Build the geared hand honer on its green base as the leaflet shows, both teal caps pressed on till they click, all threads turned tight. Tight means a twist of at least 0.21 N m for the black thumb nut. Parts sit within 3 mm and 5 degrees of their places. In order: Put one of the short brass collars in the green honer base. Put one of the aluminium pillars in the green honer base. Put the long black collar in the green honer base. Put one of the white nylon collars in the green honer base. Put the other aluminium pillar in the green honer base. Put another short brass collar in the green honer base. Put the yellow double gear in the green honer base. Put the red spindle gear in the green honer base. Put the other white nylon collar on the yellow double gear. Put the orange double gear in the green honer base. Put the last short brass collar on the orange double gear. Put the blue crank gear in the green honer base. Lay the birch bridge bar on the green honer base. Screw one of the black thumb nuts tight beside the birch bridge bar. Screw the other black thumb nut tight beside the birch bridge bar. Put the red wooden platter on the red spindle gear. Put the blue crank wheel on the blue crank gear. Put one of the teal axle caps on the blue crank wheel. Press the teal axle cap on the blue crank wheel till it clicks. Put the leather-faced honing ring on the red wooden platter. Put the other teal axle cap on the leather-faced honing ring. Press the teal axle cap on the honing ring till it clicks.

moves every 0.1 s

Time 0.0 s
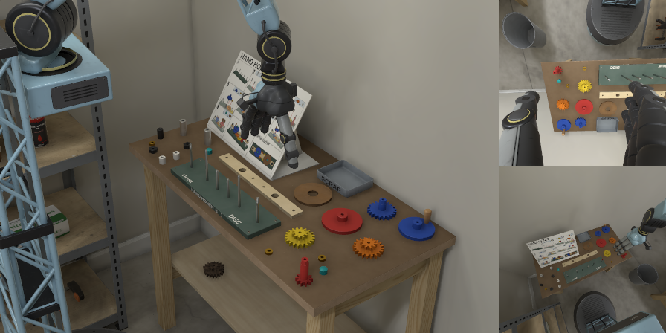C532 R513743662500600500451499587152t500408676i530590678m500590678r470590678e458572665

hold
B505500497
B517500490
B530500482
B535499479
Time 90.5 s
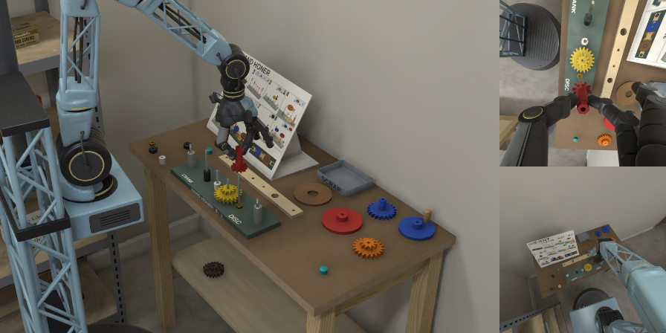C532 R490779715504600504577495563015t500479675i530594676m500518677r470595677e401636687

R500503500
R500509500499499500500
R500513500
R500514501499499501500
R499513500
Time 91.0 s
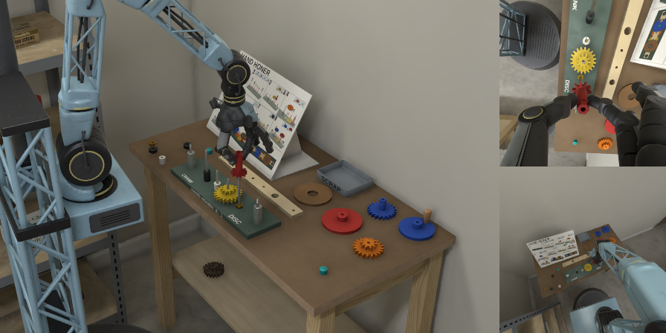C532 R490784715503600502576496565015t500479675i530594676m500518677r470595677e405637688

R500512500
R500515500
R500522500
R501529500
R500532500
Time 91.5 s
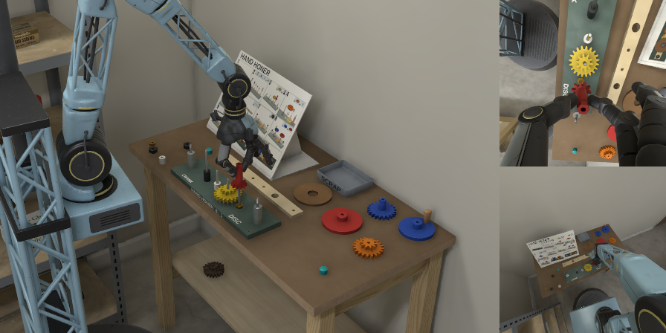C532 R490795715503600502576496565015t500479675i530594676m500517677r470595677e413639691

R500533500
R500532500500500499500
R500527500
R500519500
R501513500
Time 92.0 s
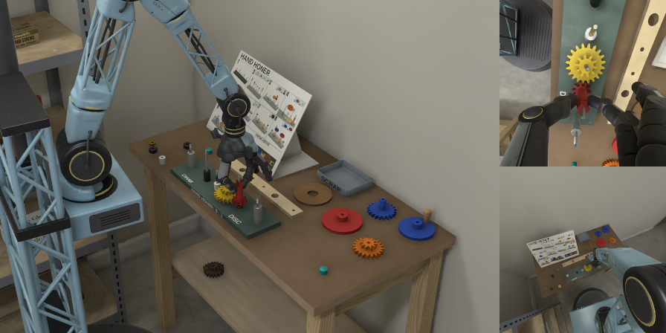C532 R490809715503600502576496564015t500479675i530594676m500517677r470595677e426642695

R501510500
R500507500
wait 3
R501501500t500507498m500490497
Rt500501500m500499500
R501500500t500499500m500501500
hold
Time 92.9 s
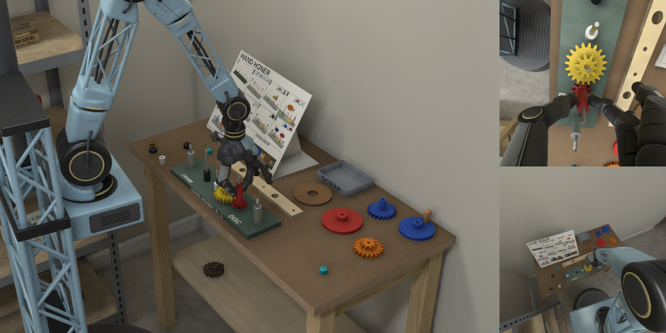C532 R490811715504600502576496564018t500478676i530594676m500519678r470595677e428643695

R500499500t500499500m500501500
R500498500
R500494500t500495500i500502499m500505500r500502499
R500488501500499500500t500490500i500515492m500510500r500516491
R498473503500495500500t500490500i500520489r500519489
